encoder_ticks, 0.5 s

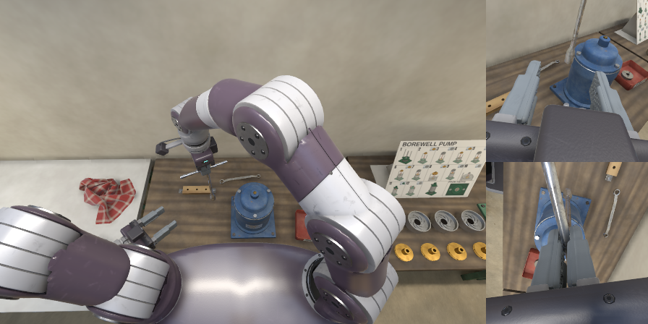R joints -44 25 24 84 -1 48 110, 377 111 466, 1 -1 -100, 91 41 1, 9. L joints 75 35 78 78 -118 -75 -10, 271 239 344, 70 -69 -18, -70 -71 -1, 56. Torso joints 977. Base. Camera 12 3 1060, 55 -1 -84, -1 -100 0
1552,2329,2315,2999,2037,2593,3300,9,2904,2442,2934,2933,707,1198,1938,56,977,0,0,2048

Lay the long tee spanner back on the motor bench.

1491,2397,2324,2956,2046,2560,3087,0,2904,2442,2935,2933,707,1199,1937,56,977,0,0,2048
